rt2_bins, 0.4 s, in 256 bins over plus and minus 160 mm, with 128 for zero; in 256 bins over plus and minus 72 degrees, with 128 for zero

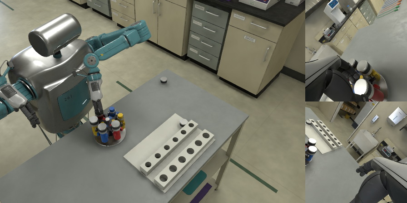R 300 -313 322, 0 0 -100, 100 -1 0, 96, tips 15 -12 123, 21 106 124, 4 106 125. L 354 -23 150, 1 1 -100, -78 62 0, 40, tips 16 -19 124, 21 -75 125, 4 -75 125. Base. Camera 1035 -568 1016, -40 59 -70, 83 56 1

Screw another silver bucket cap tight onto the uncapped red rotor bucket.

0 128 128 128 128 128 128 0 128 128 128 128 128 128 128 128 128 129 128 129 128 128 215 149 128 128 128 128 128 128 128 128 128 128 128 128
